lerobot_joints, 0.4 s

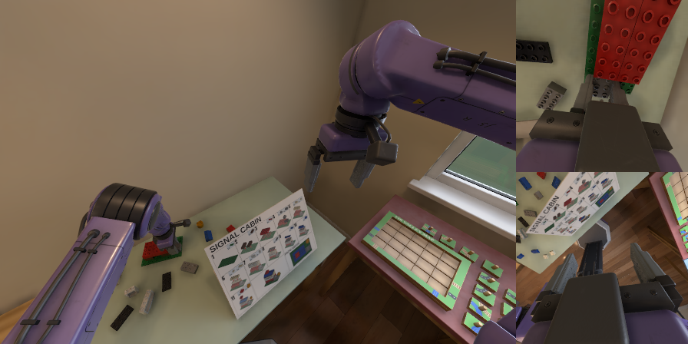R joints 152 50 65 110 -1 -127 101, 376 -196 519, 0 0 -100, 0 -100 0, 94. L joints 105 -9 -22 81 56 -39 72, 528 314 30, 0 0 -100, 99 16 0, 30. Torso joints 825. Base. Camera 133 -10 770, 75 -8 -65, -11 -99 0
{"right_j1.pos": 152.3, "right_j2.pos": 50.0, "right_j3.pos": 65.4, "right_j4.pos": 109.8, "right_j5.pos": -0.8, "right_j6.pos": -127.3, "right_j7.pos": 101.0, "right_grip.pos": 100, "left_j1.pos": 104.5, "left_j2.pos": -9.4, "left_j3.pos": -21.5, "left_j4.pos": 81.1, "left_j5.pos": 56.2, "left_j6.pos": -38.5, "left_j7.pos": 71.6, "left_grip.pos": 32, "t1.pos": 825.4, "forward.pos": 0.0, "left.pos": 0.0, "turn_left.pos": 0.0}

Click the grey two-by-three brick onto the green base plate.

{"right_j1.pos": 151.8, "right_j2.pos": 49.1, "right_j3.pos": 65.4, "right_j4.pos": 108.8, "right_j5.pos": -0.9, "right_j6.pos": -127.2, "right_j7.pos": 100.7, "right_grip.pos": 100, "left_j1.pos": 100.7, "left_j2.pos": -9.3, "left_j3.pos": -22.6, "left_j4.pos": 77.4, "left_j5.pos": 57.5, "left_j6.pos": -39.0, "left_j7.pos": 72.0, "left_grip.pos": 0, "t1.pos": 824.5, "forward.pos": 0.0, "left.pos": 0.0, "turn_left.pos": 0.0}
